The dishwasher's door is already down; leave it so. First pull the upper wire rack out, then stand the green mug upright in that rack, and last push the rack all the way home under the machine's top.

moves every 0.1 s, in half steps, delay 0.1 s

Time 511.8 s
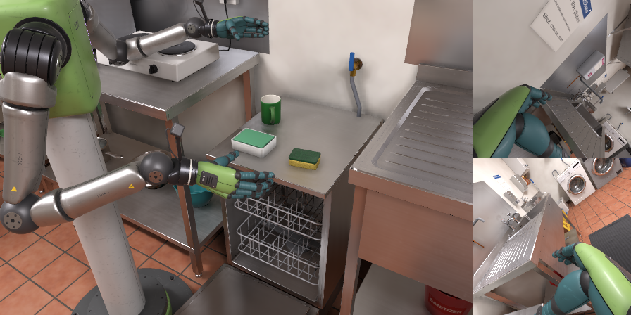C533 R503639452570524567567512427096t515488623i521606624m504606625r487607622l472604602e371648431 L508602593557512418418513445096t515512623i521394624m504394625r487393622l472396602e382627635

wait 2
Li501500500r500511501l500502501
Li502500500m501500500r500542494l502524507
Li502500500m502500500r502563467l506554496
Lr503551448l507561468
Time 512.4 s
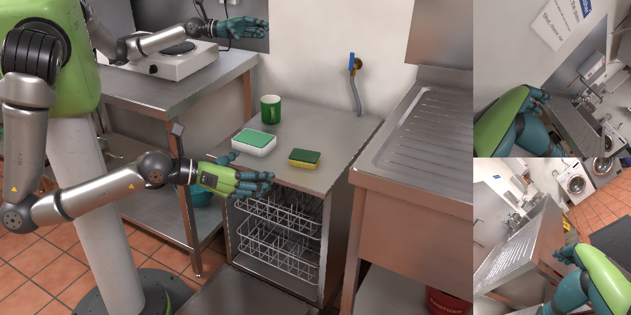C533 R503639452570524567567512427096t515488623i521606624m504606625r487607622l472604602e371648431 L508602593557512418418513445096t515512623i523395624m505394625r487423620l473411608e382627635

Lr502523457l504537454
Ll502511464
Lr500500495l500499484
Lr500500498l501500498
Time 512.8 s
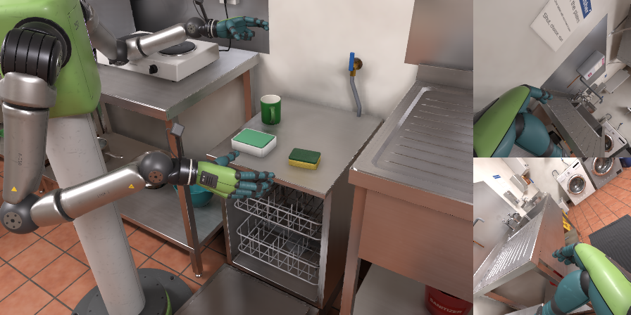C533 R503639452570524567567512427096t515488623i521606624m504606625r487607622l472604602e371648431 L508602593557512418418513445096t515512623i523394624m506394625r490461571l479461563e382627635

Lr500500498l500500498e498484516
Lr500500498e496458536
Lr500500498l500500498e498448542
L500498502r500500498e500450536
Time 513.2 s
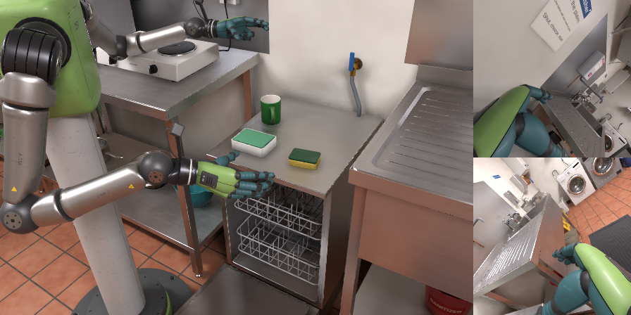C533 R503639453570524567567512427096t515488623i521606624m504606625r487607622l472604602e371648431 L508602593557512418418513445096t515512623i523394624m506394625r490461568l478461560e382623639

Le501456530
Lr500499499e502462524
Le502468518
Le501474514
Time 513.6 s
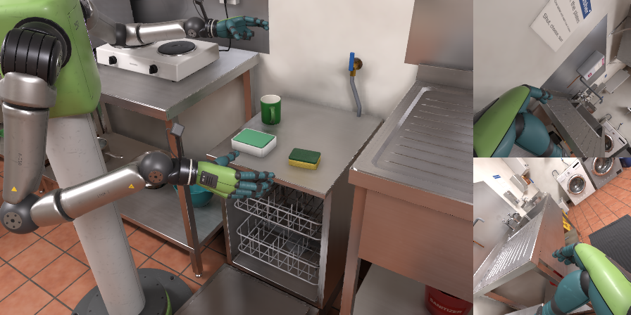C533 R503639453570524567567512427096t515488623i521606624m504606625r487607622l472604602e371648431 L508602593557512418418513445096t515512623i523394624m506394625r490460567l479461560e382613645

Le501476512
Le501478512
hold
hold
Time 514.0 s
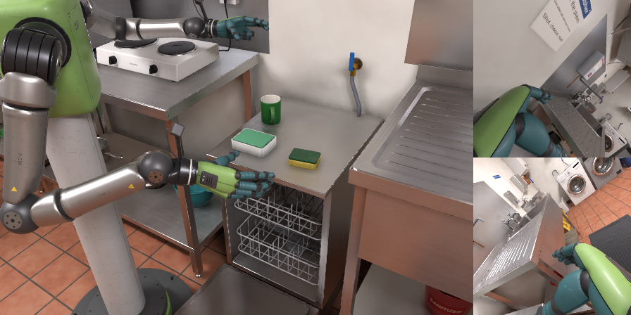C533 R503639453570524567567512427096t515488623i521606624m504606625r487607622l472604602e371648431 L508601593557512418418513445096t515512623i523394624m506394625r490460566l479461560e382608648

L500500502e500492504
hold
L500500500
hold
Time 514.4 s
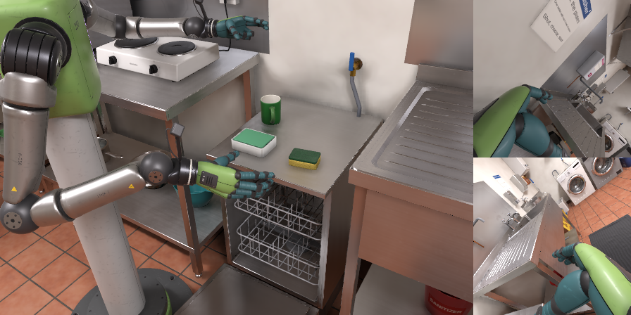C533 R503639453570524567567512427096t515488623i521606624m504606625r487607622l472604602e371648431 L508601593557512418418513445096t515512623i523394624m506394625r490460566l479461560e382607649

R497508506498498500500 L497504506504502500500t500495501i500509501m500506500
R494520516492492499500 L496508520510504501500t500489501i500514501m500511500
R489538527486486499500 L492516537518506500500t500489501i501514500m500512500
R484558541480480500500 L488524555526508501500t500487500i501511500m500512500
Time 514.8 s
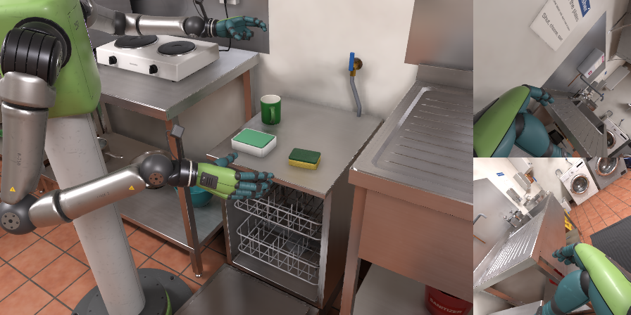C533 R502643455567527569570509429096t515488623i521606624m504606625r487607622l472604602e370647430 L508603596555516418416515447085t515504624i523406625m506402625r490460566l479461560e382603650

R481566550474476499500 L488530563532510501500t500488500i500512500m500512500
R481570552474474499500 L488534563534508503500t500488500i500513500m500512500
R480570554474474499500 L488540555534506505500t500487500i500512500m500512500
R480572556474474499500 L491544547535504508500t500489500i500505500m500512500
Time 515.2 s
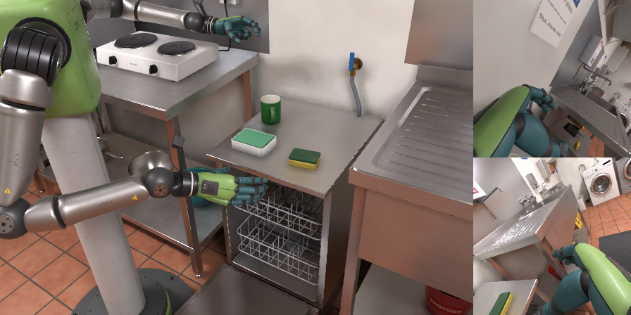C533 R497658466554540574581496442096t515488623i521606624m504606625r487607622l472604602e369644423 L505611608549536421413525457055t515490624i524422625m506417625r490460566l479461560e380588656

R480572556474474497500 L494546536535500510500t500490500i500505500m500505500
R482574558472472497500 L497548526535494512500t500498500m500505500
R482572558472472499500 L501552514533490511500t500497500
R482572560474474499500 L504552504531486513500t500497500i500502500r500500499
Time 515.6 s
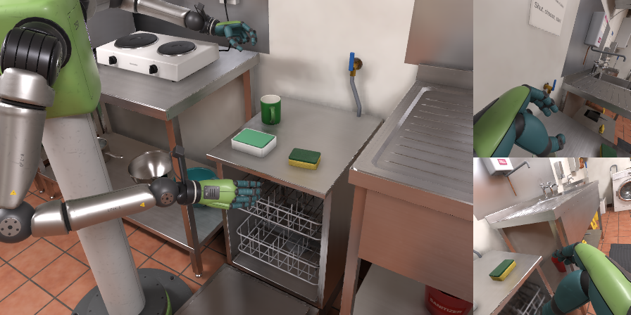C533 R492674479540554574591484462096t515488623i521606624m504606625r487607622l472604602e372643419 L504622616547559434412529463038t515480624i524428625m506426625r490460566l479461560e381579657

R484568559474474499500 L507550493529484513500t501487498i499507499m500506498r500500497l500499498
R484570561474474499500 L510550485529480513500t500498500i500501500m500502500r500500499l500499500e543476494
R484572563474474499500 L512552479527478515500t500502500i500498500m501500500r500500501
R484572563474474499500 L513548473525476515500
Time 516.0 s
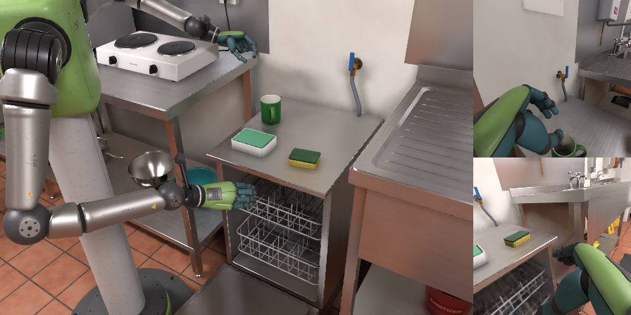C533 R488691492527568568596478484096t515488623i521606624m504606625r487607622l472604602e380644418 L506634615548575455414529458028t516474624i523431625m506430625r490460565l478461559e387573657

R485572565474472497500 L513550469525476515500
R485570565474474497500 L513548469523476512500m500499500
R485570567474474497500 L513546469523474512500
R485570567474474499500 L515546469523474512500e584512462
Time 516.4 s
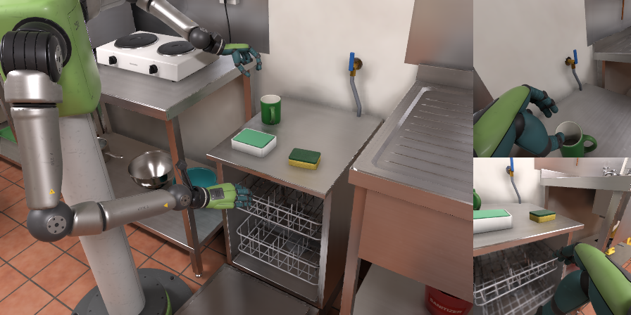C533 R484707506515580558597475509096t515488623i521606624m504606625r487607622l472604602e390647423 L508645610546586478420529447034t515478624i524428625m507429625r490460566l478460560e401574653

R487570567474474499500 L517546470523474512500
R485572569474474497500e558512544 L517546470523474512500
R485572573474472497500e559510552 L515542473519478512500
R487572571474472497500e556510562 L510530481515484510500
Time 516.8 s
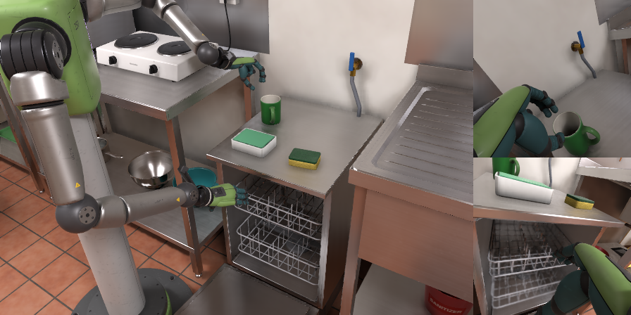C533 R480724520506590543592478533096t515488623i521606624m504606625r487607622l472604602e402651432 L512655604539592501428531438034t515478624i524428625m507428625r490460566l478460560e420578644

R487570571474474497500 L505516490510490505500
R487570571474474497500 L503508494
R490558561478478498500
R491544547484482498500
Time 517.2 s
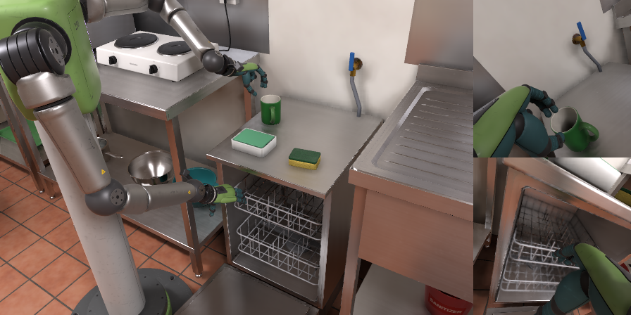C533 R477739535501597525582484555096t515488623i521606624m504606625r487607622l472604602e413652448 L513659602536593509431532435034t515478624i524428625m507428625r490460566l478460560e427581638

R495526528490490499500
R499512512
hold
hold
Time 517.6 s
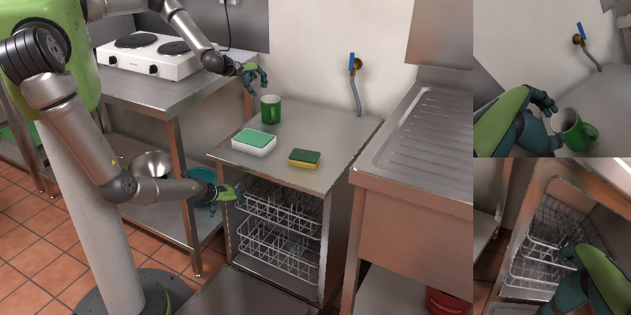C533 R476744540501598519578487561096t515488623i521606624m504606625r487607622l472604602e418652458 L513658602536593508431532435034t515478624i524428625m507428625r490460566l478460560e427581638

hold
Rt505503501i500503499
Rt534524502i501513494m500508499r500503499
Rt557554489i503522488m500522495r499512496l498504497
Rt552580469i505531477m500535486r497525488l494507495
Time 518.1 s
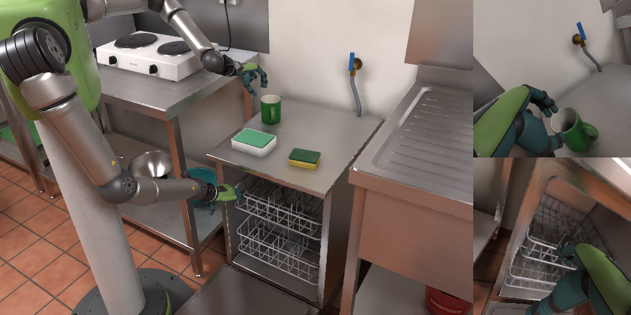C533 R476744540501598519579487561096t537500625i522613621m504611625r487609621l472605602e418652457 L513658602536593508431532435034t515478624i524428625m507428625r490460566l478460560e427581638

Rt515587454i504525479m500531484r496527484l491513489
Rt484565462m501520487r497519487l491516486
Rt478535479i501506493m501510491r498510492l494511489
Ri501504495m500507493r499508492
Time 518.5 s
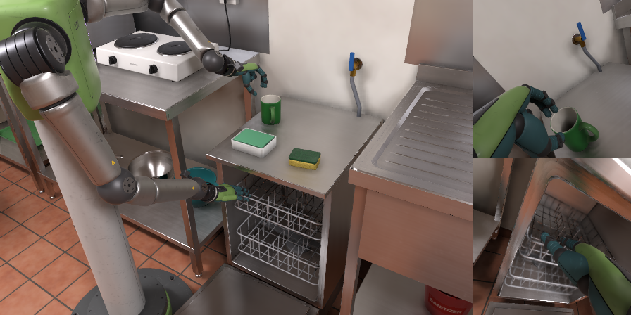C533 R476744540501598519579487561032t566596579i526639603m504648608r484638605l463617592e418652457 L513658602536593508431532435034t515478624i524428625m507428625r490460566l478460560e427581638

Rt493504498l498503496
R505504507498496502500t496502499r499504495l498504494 L502510502
R516510520494492501500m500501499 L508526503
R529516533488488501500 L514542503500502498500
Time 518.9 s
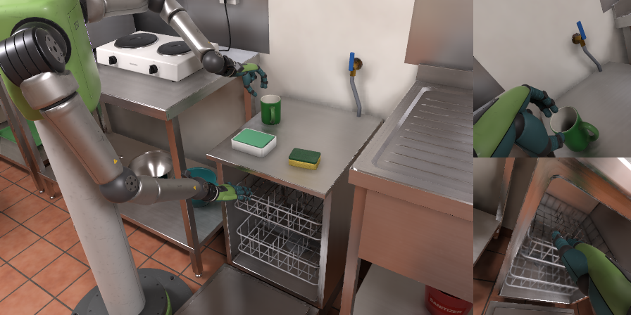C533 R477745541500598518577489562028t555604575i526639602m504653602r482644598l461620589e419651458 L513660602536593508431532435034t515478624i524428625m507428625r490460566l478460560e427581638

R534524542482484502500 L516554506e512526483
R535524534479484504500 L511556507500502498500t500496500i500504500m500505500e512526481
R523520514479490504500 L506550503
R506516497481496504500 L500544500t500496500i500504500
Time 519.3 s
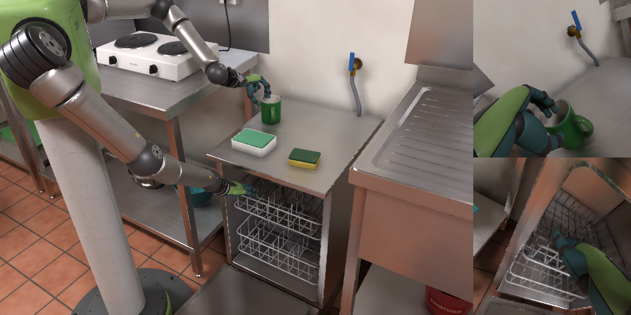C533 R484749547497600505571498571028t555604574i526640602m504654602r482645597l460620588e433644475 L516671603537593508430533436030t515476624i524430625m507431625r490460566l478460560e430587634

R491516487483500504500 L500540500t500496500i500504500m500505500
R486516480483500506500 L500530500i500504500
R482516480485502509500 Lt500497500i500504500m500505500
R481512474485502511500 Lt500497500i500504500m500505500
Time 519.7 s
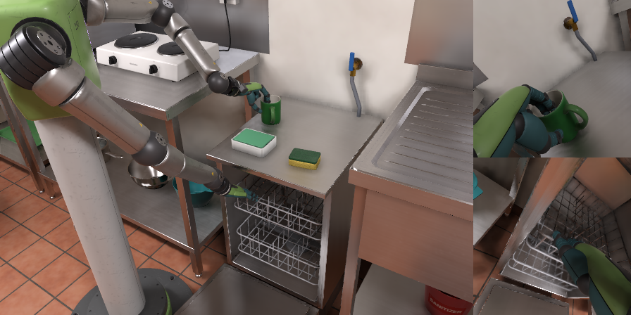C533 R482753544493599492570510571028t555604574i526640602m504654602r482645597l460621588e435641482 L516679603537593508431533436021t515471624i524435625m507436625r490460566l478460560e430592632

R472506461485502513500i500502497 Lt499496500i500505500m500505500
R461500444482502516500i500502497l500502497e517506427 Li500499500m500499500
R453490429482502520500r500498502 Lt500496500i500498500m500498500
R446486418480502520500i500502497r500497503 Lt500496500
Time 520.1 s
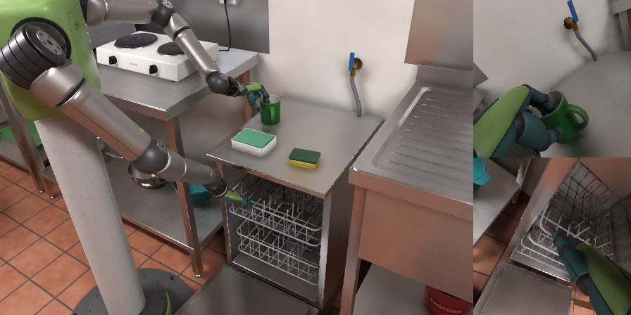C533 R476752535485597482569523568029t555604574i527643598m504654602r482647595l461621588e437642474 L516679603537592508431533436014t515468624i524437625m507439625r490460566l478460560e430592632

R445486412480502520500r500497504 Lt500496500
R446486414482502518500 Lt500496500
R448486414484500518500i500502496r500497503 Lt500496500
R448486414486498517500i500502496 Lt500496500
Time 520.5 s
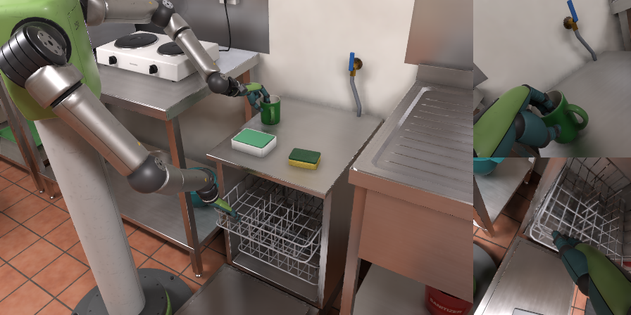C533 R464748517473592471565540564029t555604574i527643598m504654602r483646597l461620588e439642454 L516679603537592508431533436011t515463624i524436626m507438625r490460566l478460560e430592632

R448488414489496513500i500503495r499498503 Lt500496500
R449490412491494511500i500502497e495484427 L502492498t500496500
R449492412493494509500i500502498e495480429 L507478493t500497499i500503499m500503499
R451496413493494507500r498496504 L511468487t501486495i499509498m499509497r500500498l501500498
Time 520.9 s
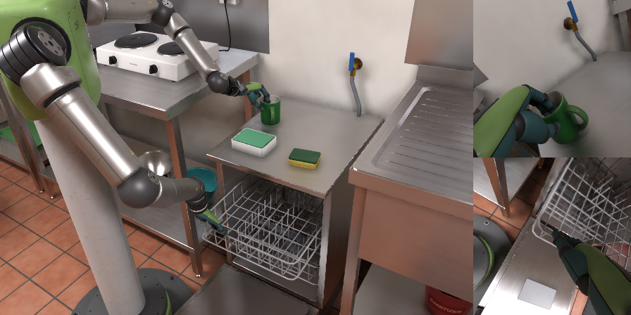C533 R453746498467587463559550564029t555604574i526643598m504654602r483646597l461620588e438639438 L516677603537592508430533436007t515459624i524436625m507438625r490460566l478460560e430592632

R451498413495492506500r498495505 L511466487t503474487i498515495m499515494r500500497e510480497
R456498419498492504500i501502497 L509472489t504467481i497519493m499516492r500500497l501500497
R461500428500492502500r499499500 Lt504472484i498515494m499514492r500500497
R466502434502492502500 L502494500t504471482i497517493m498517490r500500497l501500498
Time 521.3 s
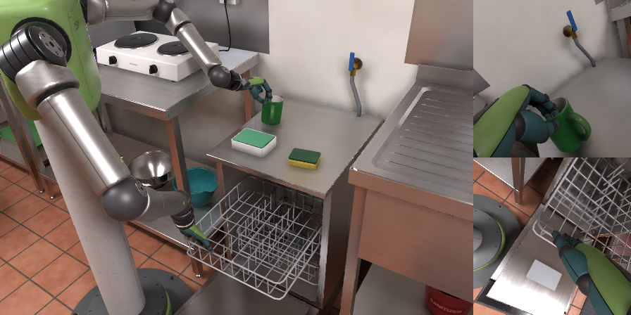C533 R443745480467585458553553566030t555604574i527644597m504654602r482642601l461621588e435635422 L518672600537593508430533436000t515454623i524439625m507441625r490460563l479460557e432588632

R466502436502490500500r500503497 Lt504471483r500500497l500500498
R471498447502492500500i500502498r500501499 L500496500r500500497l500500498
R482490464502496500500i500500499r500501500 L500496500502500498500l500500498
R492472481i500502497r500501499 L500498500r500499497l500499498
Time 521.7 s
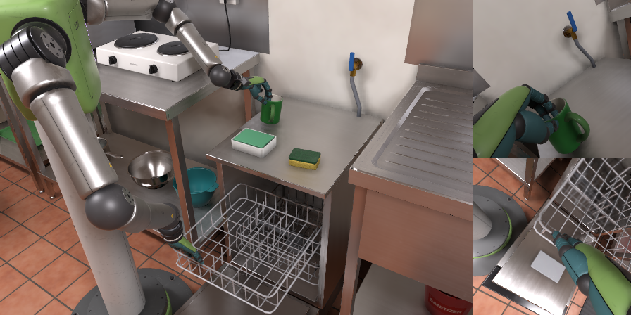C533 R436745467469585458549552570030t555604574i527644596m504654602r482644599l461621588e430630412 L518671600537593508430533436000t514454622i522439625m503441624r490460560l479460555e432588632

R496448496500498500500i500499500
R500438500 Ll500499498
R502444500r501499500e511470475
R500462500r501499500 Lt505471484r500499499l500499498
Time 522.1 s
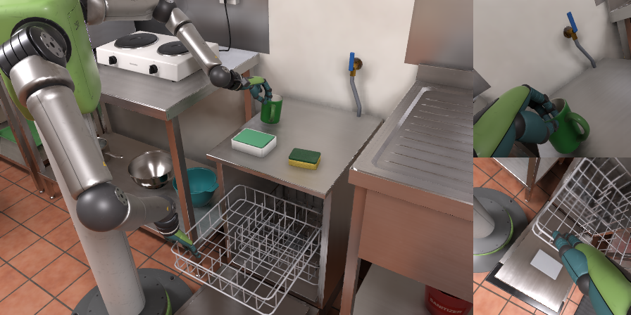C533 R436734466470586458548552571030t555604574i527643596m504654602r482642601l461621588e430625405 L518671600537592508431534437000t514455622i522439625m503441624r490459557l478459552e432588632

R500484500r500503496
hold
Lt504472484m502517491r499499499
hold
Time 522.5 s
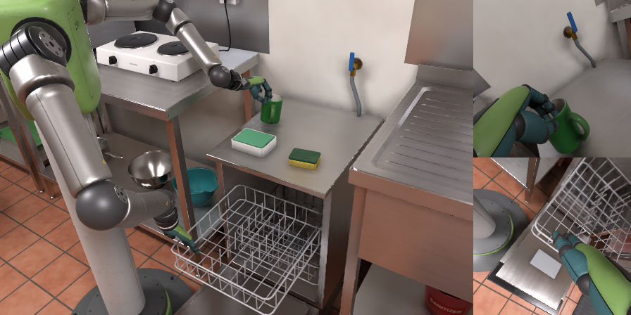C533 R436730466470585458548552571029t555604574i527643596m504654602r483641602l461621588e431622403 L518671600537592508431534437000t514455623i522439625m504442624r490459557l478458551e432588632

Rt503498501i500499502l500499500
Rt519481511i499491510m501493506r500495503
Rt521452530i498482517m501482515r502453519l502481512
Rt500425543i497468523m502466520r505410501l510441509
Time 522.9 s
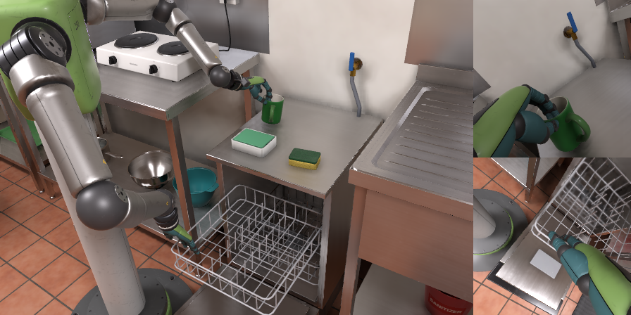C533 R436730466470585458548552571035t567594581i526638603m505649606r483638605l461618591e431622403 L518671600537592508431534437000t515455623i523440625m510442624r490458556l478458551e432588632

Rt456411539i498475516m501465516r507411462l516424481
Rt442430521i499485509m501475509r506449451l513445459
Rt458458504i499492504m500486502l510479465
Rt482481497r500498490l505498485
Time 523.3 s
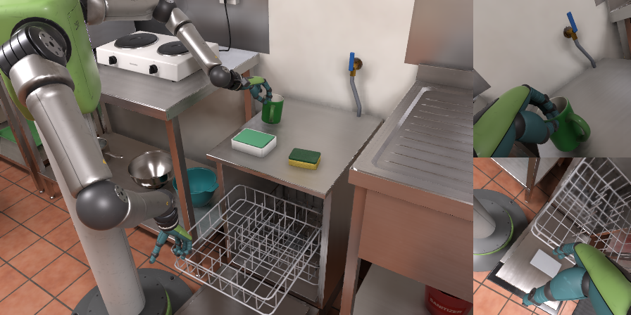C533 R436730466470585458548552571096t529499626i524611622m506611625r490540575l477539570e431622403 L518671600537592508431534437000t515455623i523440625m510442624r490458556l478458551e432588632

Rt491493498m500497500r500500494l502500494
Rt494507500i500493501m500494500r500500495l501501496 L505496490500496498500
R498500500t496511501i500489501m500489500 L515496473503492494500
Rt499511501i500488501m500488500 L529494455507486491500t505472485m495517490r500499500
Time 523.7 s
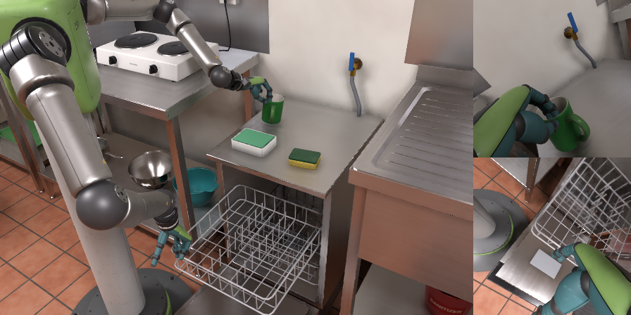C533 R436730466470585458548552571094t515493624i523602625m506603625r490540567l479539560e431622403 L519671599538592509432535435000t515455623i523440625m510442624r490458556l478458551e433589631

Rt500511500i500487500m500487500 L539494438509478489500e554526421
Rt500511500i500488500m500488500 L546492426509474489500e560528402
Rt500511500i500489500m500488500 L548492422507474491500e555530393
Rt500512500i500488500m500488500 L548496424505476492500e546530388
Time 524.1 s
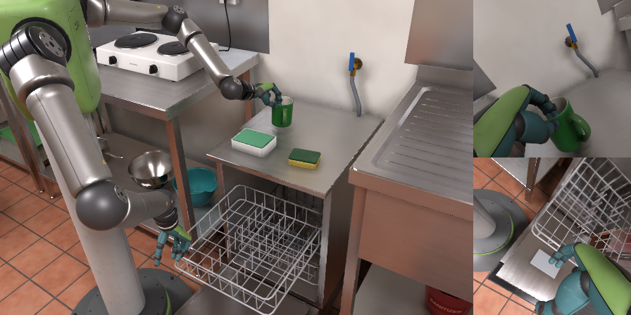C533 R435730466470585458548552571064t515507625i523585625m506587625r490540566l479539560e431622403 L528670586542588521446543428000t515455623i523441625m510442624r490457556l478458551e443594616

Rt500511500i500488500m500488500 L550498425505476494500e538530379
Rt500510500i500495500m500490500 L547498428504478496500t505472484i498515494m495518489e529526376
Rt500502500i500495500m500495500 L543498434502482498500e518522379
R507494507502500498500t500503500m500498500 L531504451500486498500e506522400
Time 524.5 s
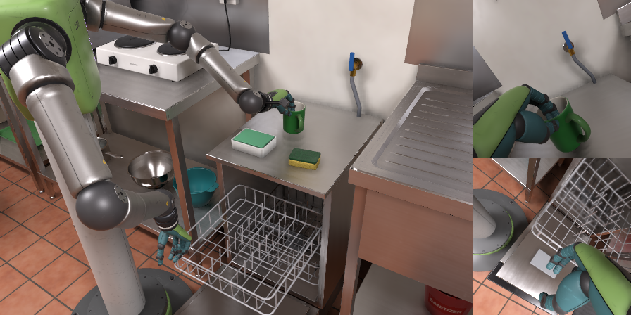C533 R435730466470585458548552571039t515520625i523574625m506573625r490540566l479539560e431622403 L539670570540587530460546420000t515455623i523440625m509442624r490457556l478458551e452601590

R518482516504500496500m500499500 L515516475500492498500e494526437
R533468530509500493500t501512498i500494499m500494499r500501498l500500498 L507524493e490528463
R548456543513498491500t500501500i501500500m500499500r500501500l500500499 L502522498e490524479
R559446552515498487500m500501500 L500516500t502485493i499508497m497510495e491518489
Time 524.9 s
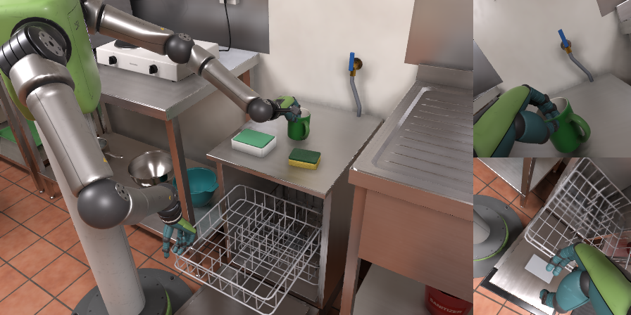C533 R441726471473589462550546573028t515526624i523569625m506569625r490540565l479539559e432621403 L542674566538587532465546418000t515455623i523440625m509442624r490457556l478458551e452606574

R563442557517498488500l500500501 L500506502500500500500t500501500i500501500m500501500e494510497
R563440557517498488500i500501500 Li500499500m500499500e496506502
R561440556518498486500 L500496500t500501500i500498500m501498500
R561438556520498484500 Lt500501500i500498500
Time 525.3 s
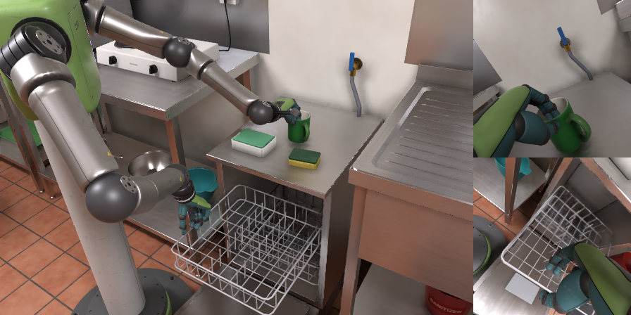C533 R455713484482595473552532579034t515522625i524571625m506571625r490541566l479539560e437618404 L542675566538587532465546418003t515458623i523439625m509440625r490457556l478458551e450609573

R559438554520498482500 L500496500t500501500i500497500m501498500e496508504
R559440554520496482500 L500488500t500513500i500491500m500492500r500501502l500501503e495508512
R559438556522496482500 L498472502t500521500i500488500m499488500r500502506e500498524
R559438556520498482500 L500452502t500518500i500491500m498492500r500501505l501502506
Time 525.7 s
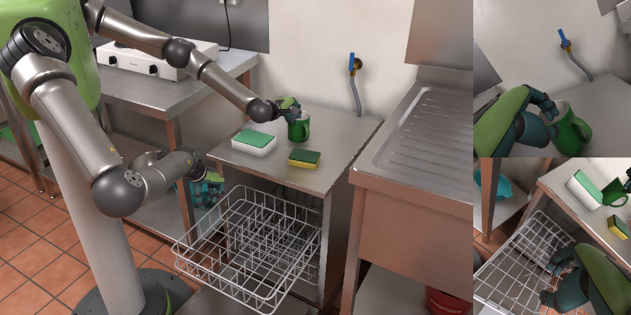C533 R469700497496599488553512584034t515522625i524571625m506571625r490541566l478539560e440616405 L542673565538587532465546418016t515465624i524433625m509435625r490458557l478459552e450610574

R559442556518498484500 L500438504t500509500i500497500m498496500l501501504
R562448559516498485500 L497434514496502502500i500502500m498499500r500500502l500500503
R566452561513498487500 L493432531492502503500r500500502l500500502
R566456563511498489500e538498540 L486436555485504505500r500500502e492464598
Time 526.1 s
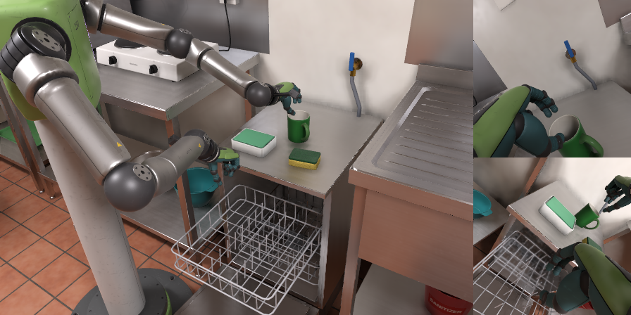C533 R483687510507600501552495585034t515522625i524571625m506571625r490541566l479539560e444616409 L541659568538587530464544418035t515478624i524428625m507428625r490459562l478460557e451605584

R570458565511500489500e543496549 L480436574479504506500r500500502e480462619
R570462565509500491500e541498552 L477440586477506508500l501500501e466464619
R570462567507500493500e540498558 L477438590477506508500r500500501e458464612
R568464567507500493500e538496560 L480448576479506508500r500501501
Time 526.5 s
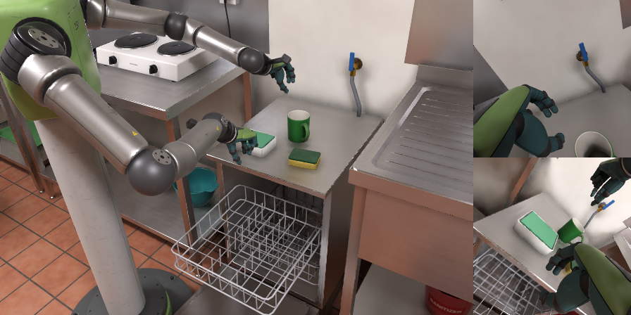C533 R498678525514599508551485585034t515522625i524571625m506571625r490541566l479539560e453616419 L537645584535592515459530414035t515478624i523429625m506428625r490459565l479460559e446598607

R570462567507500491500e538492560 L484460557483504504500l500501501
R572462566507500491500 L491478533490502503500r500501501
R570464565507500493500 L497492514
R568464565509500493500
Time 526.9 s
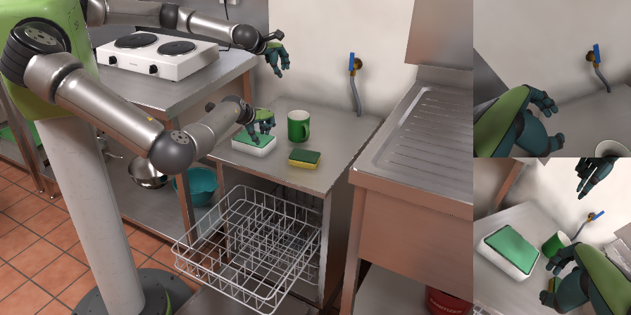C533 R514670540520597513550478584034t515522625i524571625m506571625r490541566l479539560e462614433 L534638594533594505456519412035t515478624i523429625m506428625r490460566l478461560e439593622

R570462567509500491500
R570462565507500491500
R568464565507500493500
R559470556507500495500
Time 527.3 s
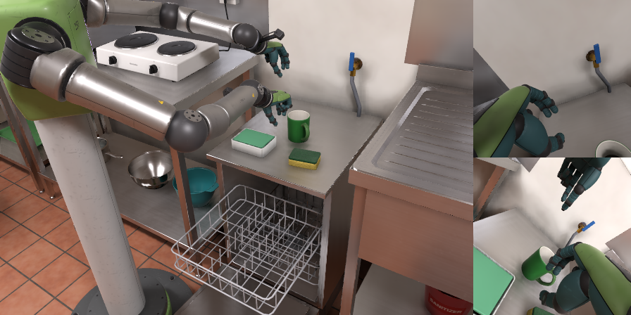C533 R529662555526595519548471582034t515522625i524571625m506571625r490541566l479539560e468610448 L534638594533594505456520412035t515478624i523429625m506428625r490460566l478461560e439593622

R544478541505500494500
R528486525
R509494509
R502498502
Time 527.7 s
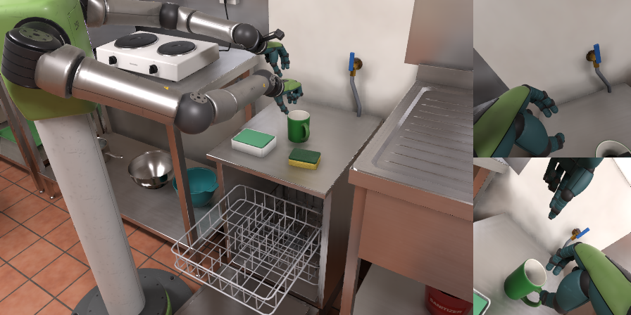C533 R537657563528594521548467582034t515522625i524571625m506571625r490541566l479539560e471605460 L534638594533594505456520412035t515478624i523429625m506428625r490460566l478461560e439593622

hold
hold
R503516506502504500500
R509532513504506500500
R512544521504508502500
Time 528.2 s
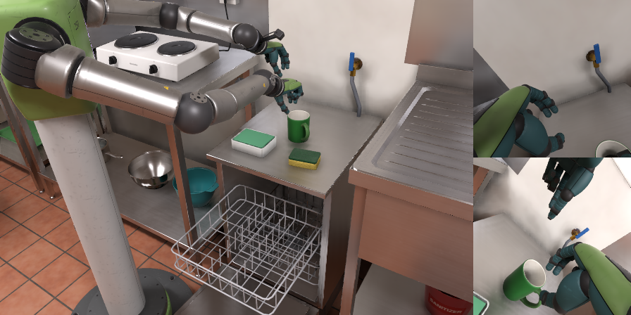C533 R538658563528593522549467581034t515522625i524571625m506571625r490541566l479539560e471606461 L534638594533594505456520412035t515478624i523429625m506428625r490460566l478461560e439593622

R516550524504510502500
R514552520504508502500
R509552513502506502500t500504500i500497500m500498500
R505546509t500506500i500495500m500496500
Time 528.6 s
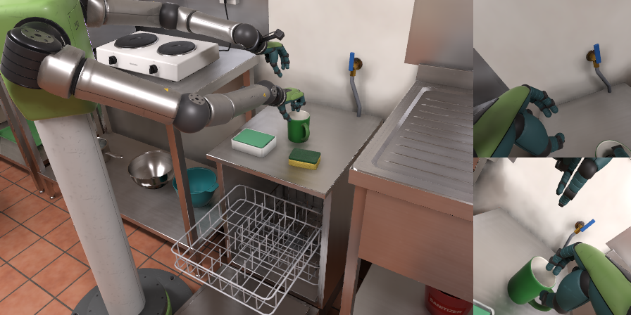C533 R541669568528593523554465577034t515522625i524571625m506571625r490541566l479539560e468611471 L534638594533594505456520412035t515478624i523429625m506428625r490460566l478461560e439593622

R502544504t500506500m500496500
R500542500500500500500t500506500i500495500m500496500
R500534500t500505500i500495500m500496500
R500520500t500505500i500495500m500496500
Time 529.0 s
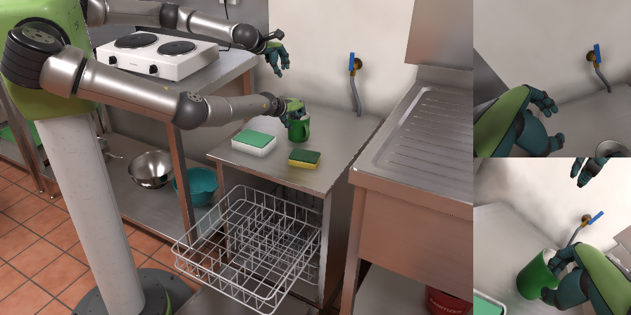C533 R541679569528593522555465576023t515529625i524566625m506567625r490541566l479539560e465613478 L534638594533594505456520412035t515478624i523429625m506428625r490460566l478461560e439593622

Rt500505500i500495500m500496500
Rt500505500i500495500m500496500
Rt500505500i500495500m500496500
Rt500505500i500495500m500496500
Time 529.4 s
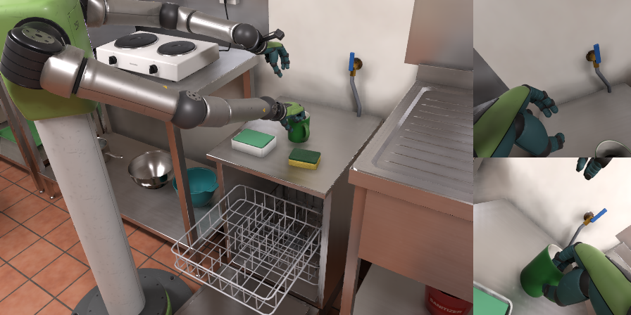C533 R541681569528593523555465576011t515535625i524560625m506562625r490541566l479539560e465613479 L534638594533594505456520412035t515478624i523429625m506428625r490460566l478461560e439593622

Rt500505500i500494500m500496500
Rt500501499i499499499m500496500
Rm500495500
Rt502516495i498493498m500494497r500500499l500500499
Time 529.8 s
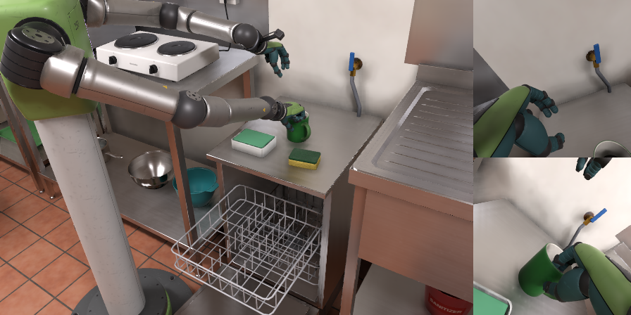C533 R541681569528593522555465576004t515538625i524555626m506558626r490541566l479539560e465613479 L534638594533594505456520412035t515478624i523429625m506428625r490460566l478461560e439593622

R500500500t503528489i497487496m499490494r500500497l501500497
Rt502521493i498490497m500493495
Rt503522491i498488495m499490494r500500497l501501497
Rt504524489i498486494m499488494r500500497l501500498
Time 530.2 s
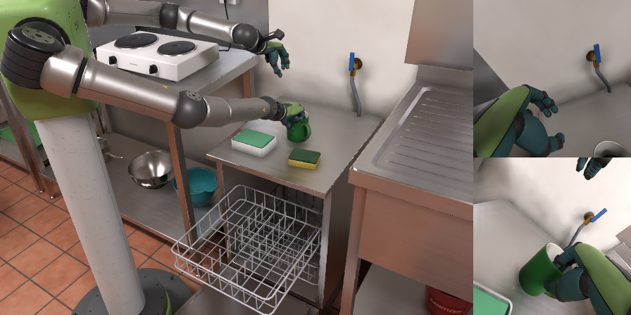C533 R541681569528593522555465576000t514541624i523555626m506558625r490541564l479539557e465613479 L534638594533594505456520412035t515478624i523429625m506428625r490460566l478461560e439593622

Rt504526488i497485494m499487494l500500498
R500498500i497486494r500500497l500500498
R498486500l500500498e507494487
R498470498r499500497l500501498e511492475
